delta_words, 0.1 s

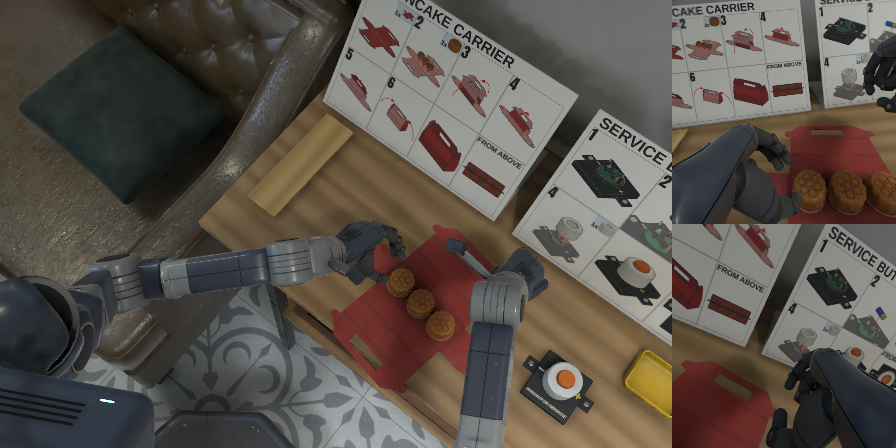R 292 1198 383, -10 99 10, 76 1 65, 14, tips 18 26 106, 17 67 107, 6 43 74, -10 40 66, -21 39 59. L 106 1236 420, 50 84 -20, -48 7 -88, 34, tips 15 -21 124, 24 -71 125, 7 -71 125, -10 -40 66, -21 -39 60. Base. Camera 1291, 1 93 37, 100 -1 0

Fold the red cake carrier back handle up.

R left 4 down 19 away 43 tipnear 4 tipright 4t500500500i500500500m500500500r500500500l500500500 L left 6 down 1 away 10 cw 8 close 5t500496499i500502499m500502499r500500500l500499500 B500500500
